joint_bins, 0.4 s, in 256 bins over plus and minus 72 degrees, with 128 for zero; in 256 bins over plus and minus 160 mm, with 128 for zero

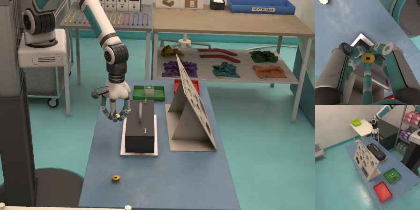R joints 60 38 93 0 50 -128, 353 -501 994, 0 1 -100, 37 93 1, 23, tips 0 -19 147, 19 -6 147, 12 17 147, -11 15 146, -17 -6 147. Torso joints 760. Base. Camera 204 -1991 1802, 18 87 -45, 98 -18 4

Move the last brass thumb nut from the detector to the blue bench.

135 148 116 128 119 153 13 128 128 128 128 128 128 128 128 128 128 128 128 128 128 128 128 128 128 128
